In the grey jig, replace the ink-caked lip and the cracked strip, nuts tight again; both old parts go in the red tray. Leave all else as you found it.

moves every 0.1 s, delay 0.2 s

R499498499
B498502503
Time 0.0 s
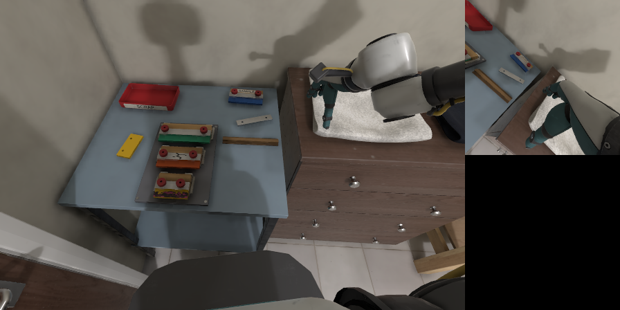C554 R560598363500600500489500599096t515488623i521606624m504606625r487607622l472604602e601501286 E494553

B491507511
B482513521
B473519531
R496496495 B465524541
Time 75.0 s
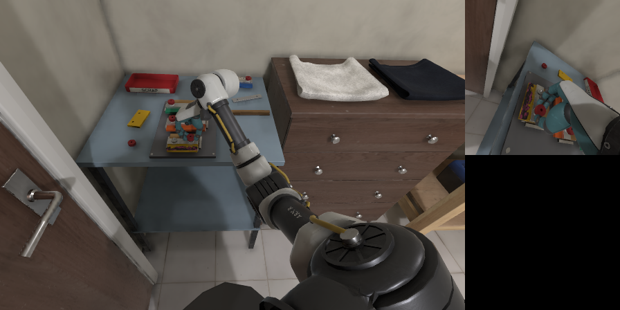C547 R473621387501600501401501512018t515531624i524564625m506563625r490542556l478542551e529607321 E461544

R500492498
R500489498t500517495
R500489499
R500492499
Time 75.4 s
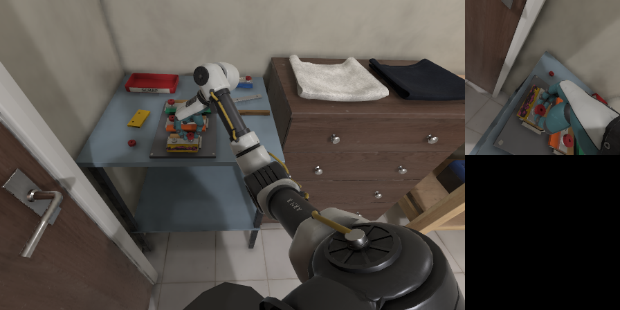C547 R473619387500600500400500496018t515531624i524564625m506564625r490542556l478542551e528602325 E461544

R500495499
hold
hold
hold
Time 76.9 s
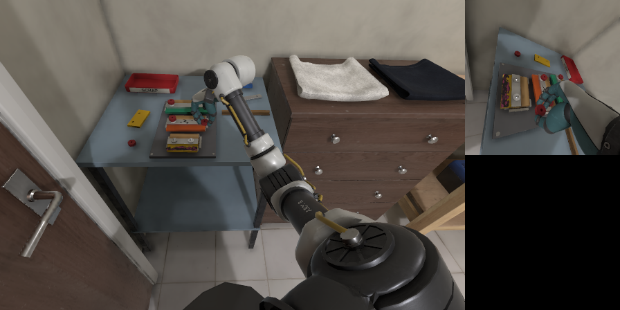C547 R486613399500600500419500559018t514531624i524564625m506564625r490542556l478542551e537603324 E461544

R526506522500541499500
R521511518501534499500
R514519511501523499500
R508525506500514499500
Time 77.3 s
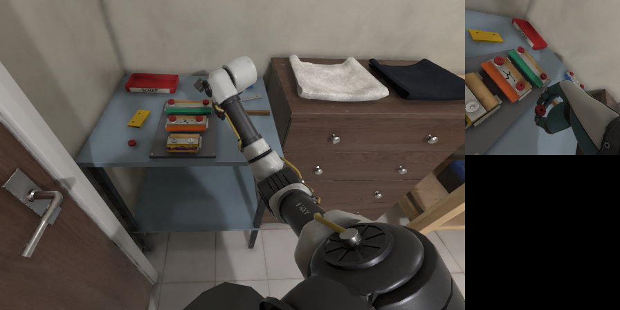C547 R498614410500600499472501596018t514531624i524564625m506564625r490542556l478542551e535605323 E461544

R504528501
R501526499
R499521498t502517495m500492497
R499514499t502513496i499493498m500494497
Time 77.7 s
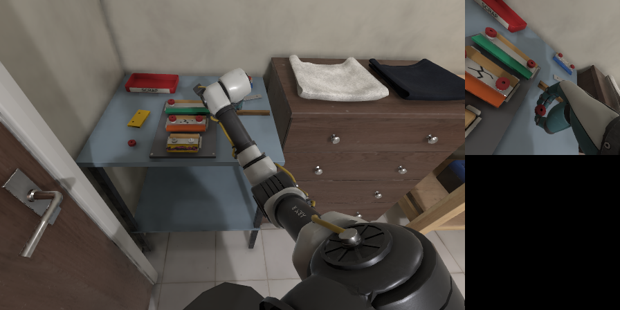C547 R503624414500600500496500600018t514531624i524564625m506564625r490542556l478542551e533607321 E461544

R500508499t500504499i500498500m500498500
R500503499t500499500i500501500m500501500
R500500498t499497500i500503500m500503500
Rt500496500i500505500m500505500
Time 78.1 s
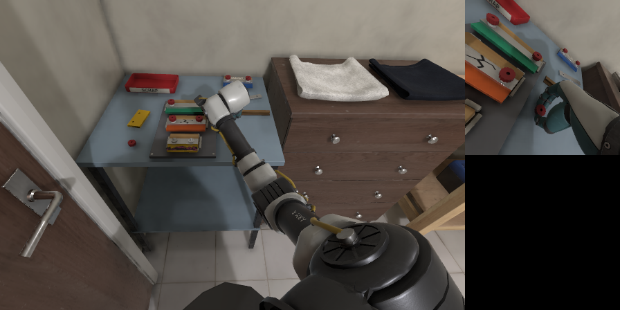C547 R503632414500600500495500600019t515531624i524565625m506564625r490542556l478542551e533609319 E461544

Rt500491500i500508500m500508500r500500503l500499502
Rt500490500i500505500m500506500r500499504l501498506
Rt501491500r500500505l500499504
Rt501496500r500500504
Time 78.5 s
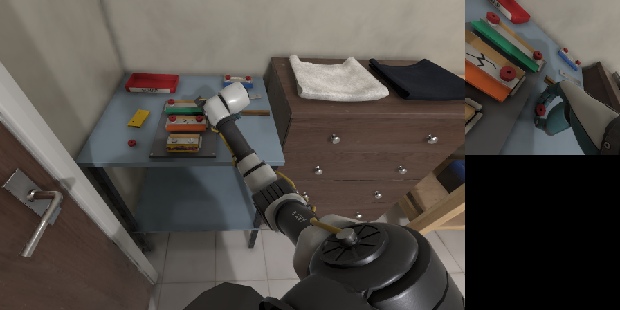C547 R503633414501600500495500600029t515526624i524570625m506570625r490542557l478541552e533609319 E461544

Rt500501500r500500503l500500502
R500495499
R500490499i499501500r500500502
R500483499t500501500l501500502
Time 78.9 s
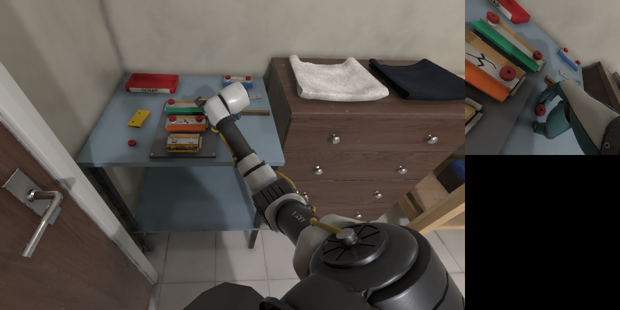C547 R503633414501600500495500600040t515518624i524572625m506573625r490542563l478540556e533609319 E461544

R500480498r500499501
R499482499r500499501
R499488499r500499501l500499501
R500493499i500499500r500499501
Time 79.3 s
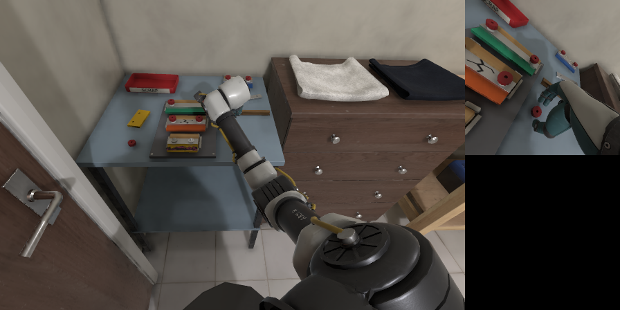C547 R503627414501600500495500600038t515520624i523573625m506573625r490542565l479540559e533608320 E461544

hold
hold
R499498498
hold
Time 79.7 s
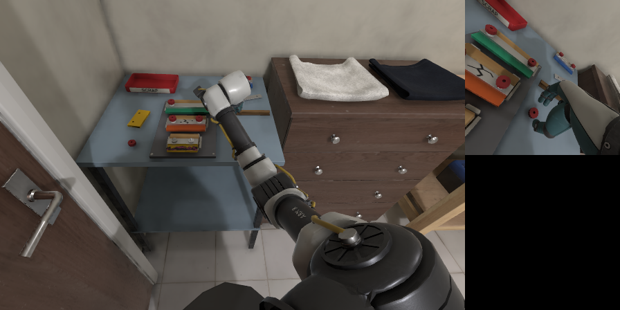C547 R503624414501600500495500600038t515520624i523572625m506573625r490540566l478539560e532607321 E461544

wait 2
Rt500500501i500502501m500499500
Rt500493502i499510503m500491496
Rt500481502i496521502m499478480
Rt500473499i494527498m500473461
Rt500476497i493521496m501482457
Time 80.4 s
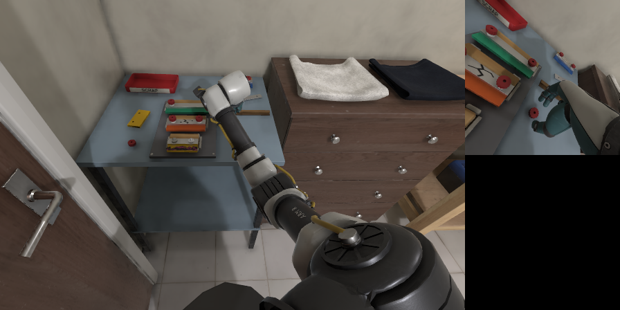C547 R503624414501600500495500600043t515516626i523580627m506567622r490540566l478539560e532607321 E461544

Rm501494473
Rm500498491
Rm500500497
hold
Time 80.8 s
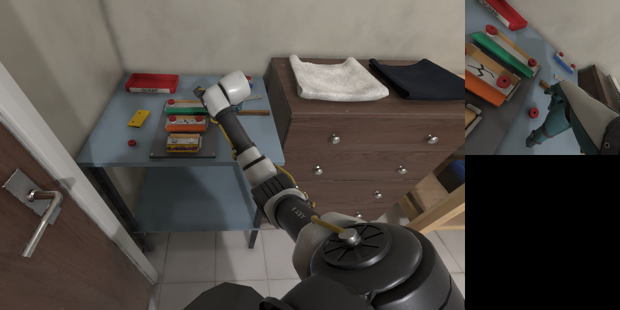C547 R503624414501600500495500600070t515489623i515605624m506543576r490540566l478539560e532607321 E461544

R500496499
R500494498
R496490496t500511501i500489501
R489487492t500516501
R478487485t500514499i500487499
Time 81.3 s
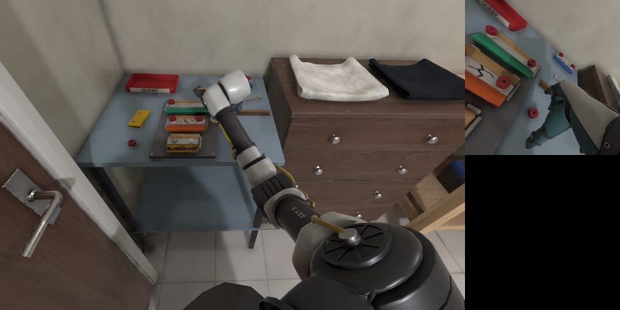C547 R503624414501600500495500600071t515488623i515605624m506543574r490540566l478539560e532607321 E461544

R468488479t500510493i500487488
R460490474t501511486i501486483
R456493472500501500500t501510485i501490486
R455497471t501511489i501490494
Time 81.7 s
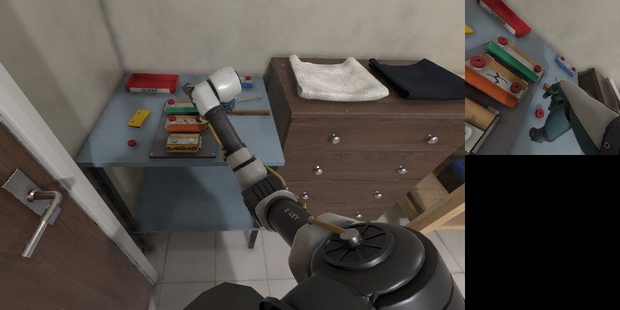C547 R494619408500600500495500600044t515506622i515586622m506543574r490540566l478539560e525608319 E461544

R455500470t500503497i499500500
R457502472t500505498i501497498m500500498r500500499l501501498
R460503474t501504499i501497499m501500500r500500501l501500500
R467503479m500500501r500500501
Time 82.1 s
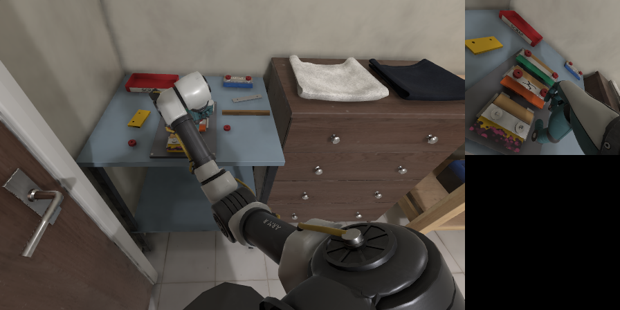C547 R475618396500600500496500600026t516518607i516574609m506543574r490540566l478539560e508610311 E461544

R478502485t500503500m500500501l500500501
R488500491t500501499i500497499m500500499r500500499l500500499
Rt500501500i500499500m499500500r500500499l500500499
R499499498t500501499i500496499m500500499
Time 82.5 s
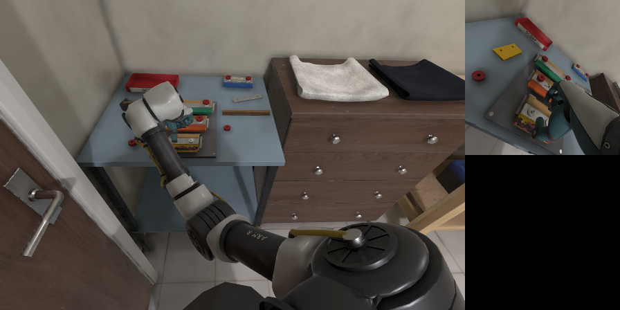C547 R461620388500600500496500600020t517522607i517571607m506543574r490540566l479539560e497610303 E461544

Rt500500501i500501501m500500501r500500501l500500501
hold
hold
R500501499
R499504499
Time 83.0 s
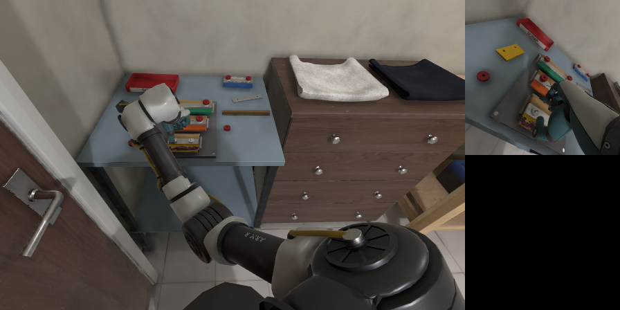C547 R460620387500600500496500600018t517523607i517570608m506543574r490540566l479539560e496610302 E461544

R499509499
R498512499
R499512499
R499508499
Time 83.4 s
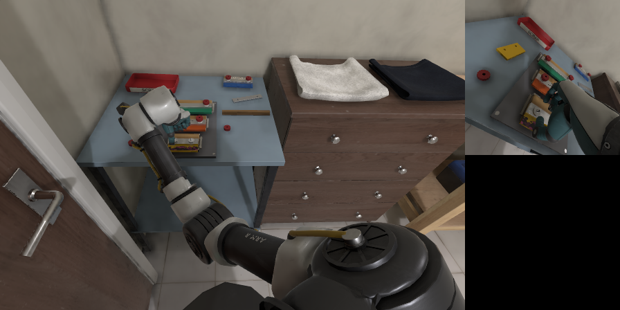C547 R460623387500600500496500600019t517523607i517570608m506543575r490540566l479539560e496610301 E461544

R500504499
hold
R500500499
Rt500505499i500495500
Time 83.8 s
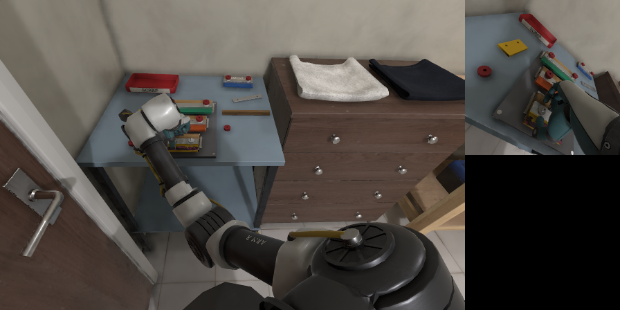C547 R459627387500600500496500600019t517523607i517570608m506543575r490540566l479539560e497612300 E461544

hold
Ri501495500
Rt501502500i501495500
Ri501495500
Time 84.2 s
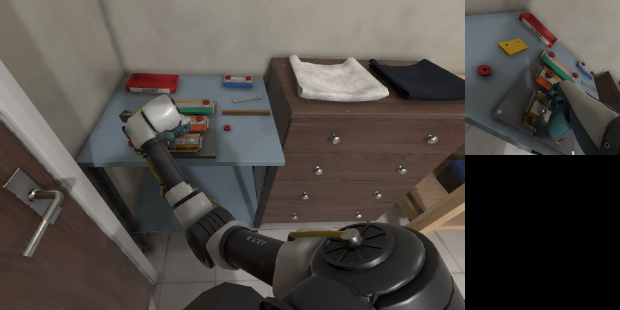C547 R460628387500600500496500600014t517527606i517567608m506543575r490540566l479539560e497612300 E461544

Rt500502500i500495500
R500498498t500503500i499500500
Rt500504500
Rt500500499i500498499r500500499l500500499
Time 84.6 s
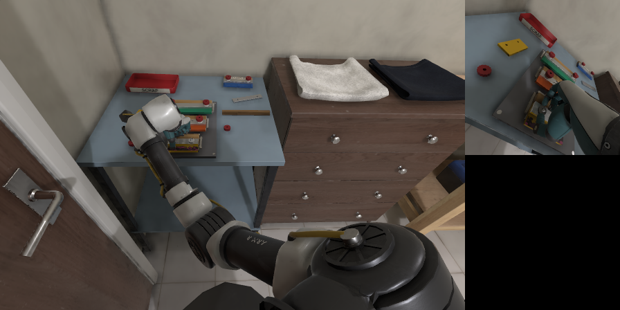C547 R460628387500600500496500600008t518529606i518562608m506543575r490540566l479539560e497612300 E461544

Rt500502499i501494498m500500497r500500498l500501498
Rt500500499i501496498r500500497l501500497
Rt500502499i500497499m500500497r500500497l501500497
Rm500500497r500500497
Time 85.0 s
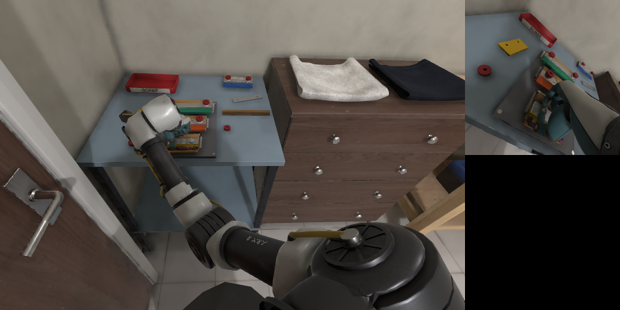C547 R460628387500600500496500600007t517530606i518561608m506543574r490540565l478539559e497612300 E461544

Rm500500497l500501498
Rm500500497r500501498
R500498499l500501498
R500497499m500501498r500501498
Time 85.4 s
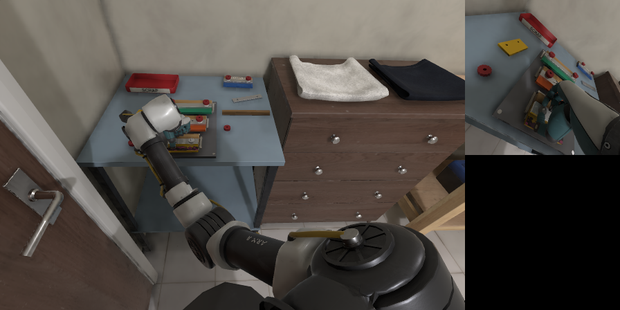C547 R460628387500600500496500600007t517531606i518561608m506544569r490540562l479539556e497612300 E461544

R500495499i501496498
R500493499t500502499
R499491498m500500499r499501499l500500499
R498487499
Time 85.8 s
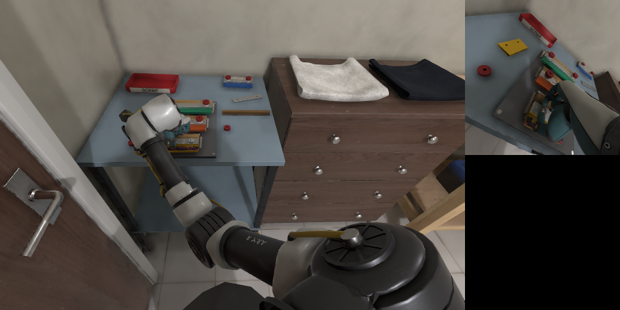C547 R460627387500600500496500600007t518531606i518561608m506544567r490541560l479540554e497612300 E461544

R496484500r500501499
R487483503t500503498m500500499
R476485506r500500499
R464488510i500495498l500501499
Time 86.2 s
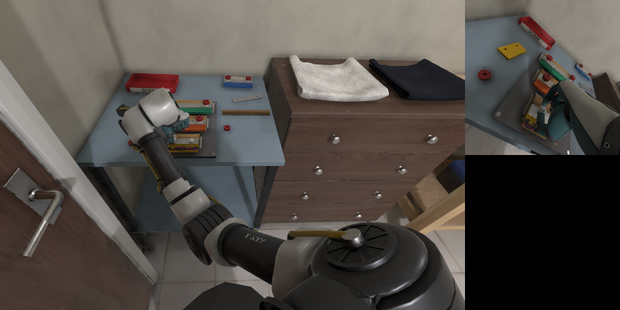C547 R459623388500600500496500600007t518531607i518561608m506544566r490542559l478541553e496610301 E461544

R455494513m500500499
R455502513i501495498r500501499
R460509511t500504497i501494497m500500499r500501498
R473518507m500501499l500500499
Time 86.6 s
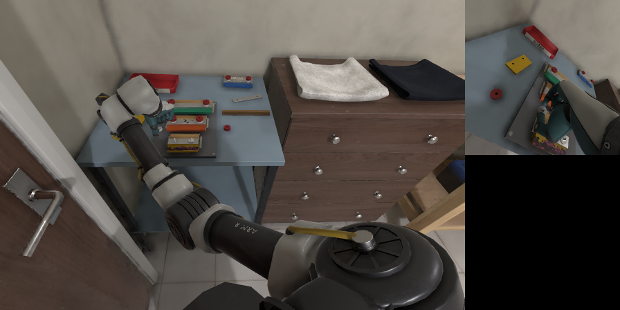C547 R445619392501600499496501600007t518531607i518561608m506544565r490542558l478541552e487599306 E461544

R484524503501500501500m500501499
R494527500m500500499
R498524499m500500499
R500520499
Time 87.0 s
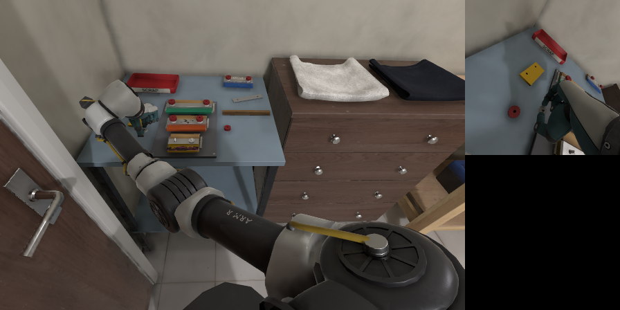C547 R432626396501600499496501600007t518531607i518561608m506545564r490543556l478541551e481589308 E461544

R500513499t500503499i501495498
R501507499t500501499i500498499
R501503498t500499500i500501500
R500500498t500496500i500504500
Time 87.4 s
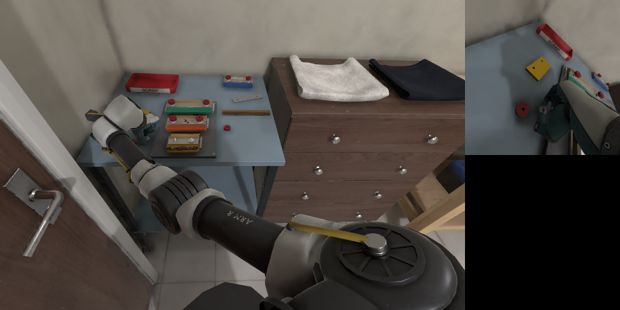C547 R431635396500600500496500600007t518531607i518561608m506545563r490543556l478541551e482591308 E461544

Rt499494500i499506500
Rt499493500i499508500m500499505r500499502l500500501
R500498499m500498507r500498506l501498505
Rt500498500i500503499m500498508r500498506l501499504
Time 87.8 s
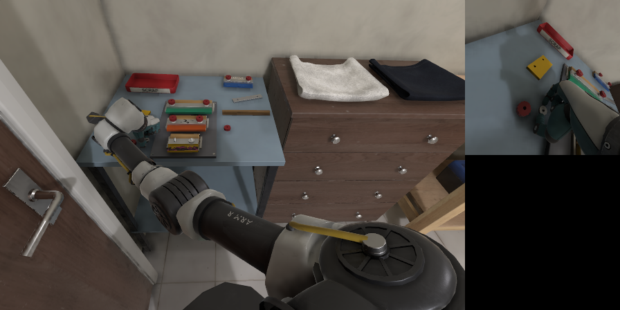C547 R431637396500600500496500600013t518527607i518565608m506545563r490543556l478541551e482591308 E461544

Rm500500506r500500502
Rr500500502l501499503
R500495498m500501502r500500502
R500491498l500499503
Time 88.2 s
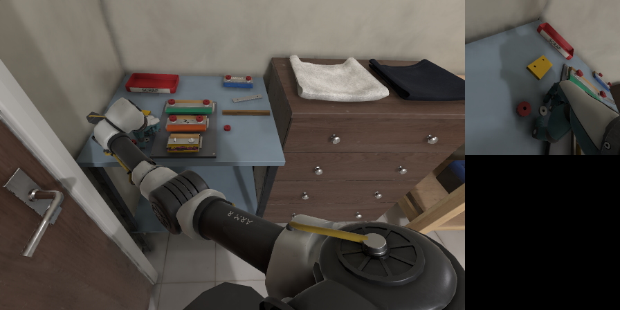C547 R431637396500600500496500600019t517523607i517570608m506543572r490541562l478540555e482591308 E461544

R500484498m500500501r500500502l500500502
R501478498r500500502
R502471499
R505469498
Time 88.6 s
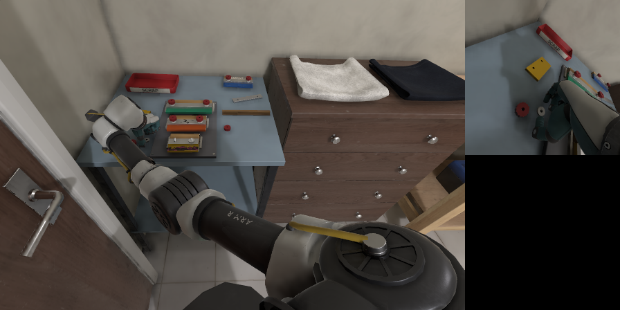C547 R432634396500600500496500600019t517523607i517571607m506544574r490541564l479539559e482591308 E461544

R514472496
R526478493
R539485491
R548490489
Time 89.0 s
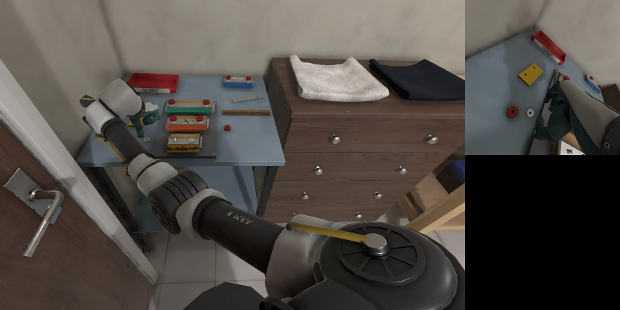C547 R435622396500600500496500600019t517523607i517571607m506544574r490541566l479539559e482591308 E461544

R552496488
R552499489
R549502489
R543503490
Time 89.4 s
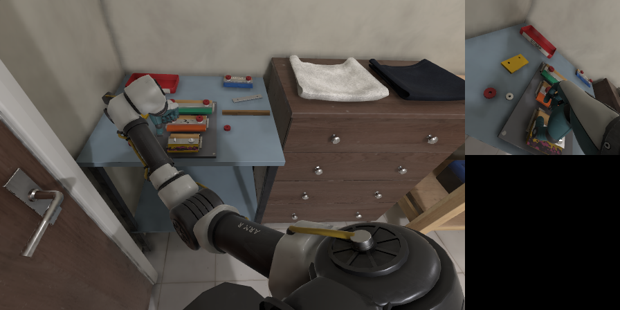C547 R453618392500600500496500600019t517523607i517571607m506544574r490541566l479539559e492604305 E461544

R532503492
R520501495
R509499497
hold
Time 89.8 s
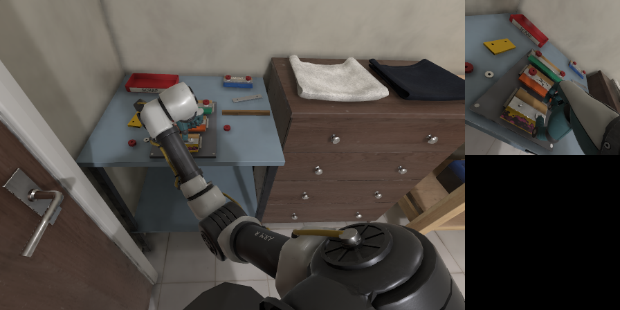C547 R471620388500600500496500600019t517523606i517571607m506544574r490541566l479539559e505613304 E461544

hold
hold
hold
R500501499
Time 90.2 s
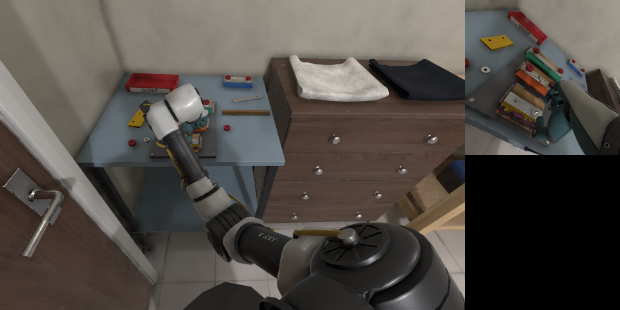C547 R474620388500600500496500600019t517523607i517571607m506544574r490541566l479539559e507614304 E461544

R499505499
R499509499
R499512498
R499511498
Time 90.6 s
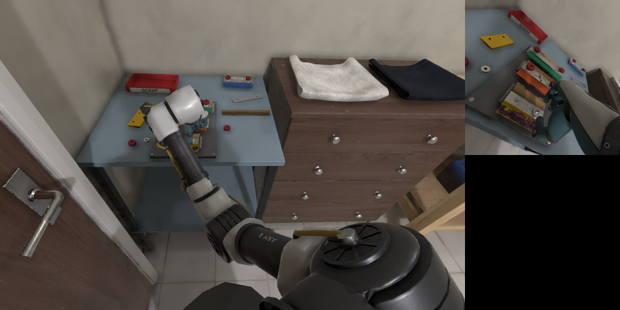C547 R474622388500600500496500600019t517523606i517571607m506544574r490541566l479539559e507615303 E461544

R499509498
R499504499
R500502499
hold
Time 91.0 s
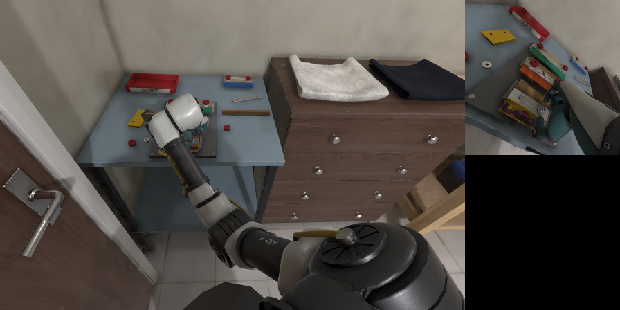C547 R473627388500600500496500600019t517523607i517571607m506544574r490541566l479539559e508616302 E461544

hold
Rt500505500i500495500
hold
Ri500495500
Rt500502500i500495500
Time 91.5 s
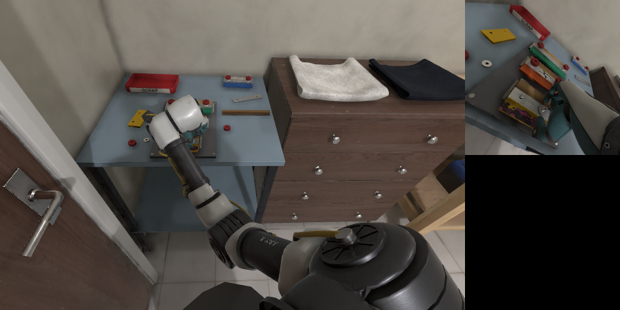C547 R473628388500600500496500600018t517524607i517569607m506544574r490541566l479539559e508617301 E461544

Ri500495500
Rt500502500i500495500
Rt500503500i500495500
Rt500504500i500498500
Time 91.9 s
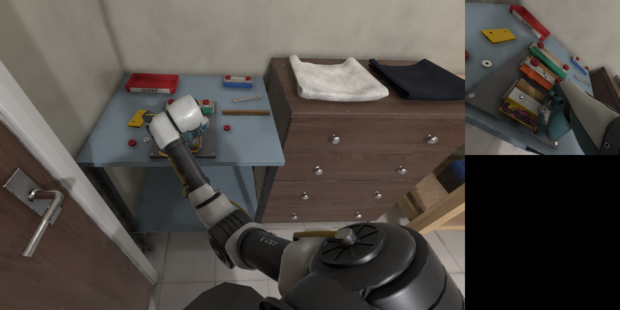C547 R473628388500600500496500600010t517528607i518563608m506544574r490541566l479539559e508617301 E461544

Rt500500499
Rt501502498i501497498m500500499r500500499l500500499
Rt501503498i501496498m500500497r500500497l500500497
Rt501504499i501495498l501500497
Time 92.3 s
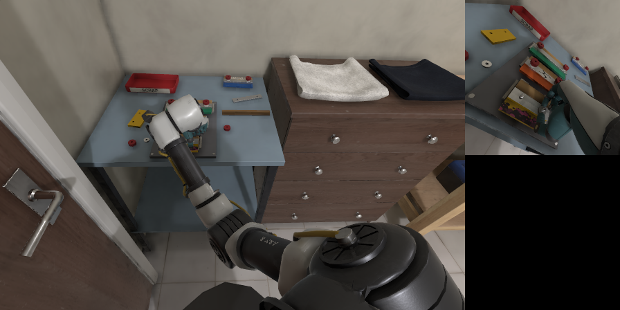C547 R473627388500600500496500600007t517530607i518561608m506544574r490541566l479539559e508617301 E461544

Rm500500497r500500497
Rt500501499i500496498m500500497r500500497l501501498
Rm500500497
Rt500502498m500500497r500501498l500501498
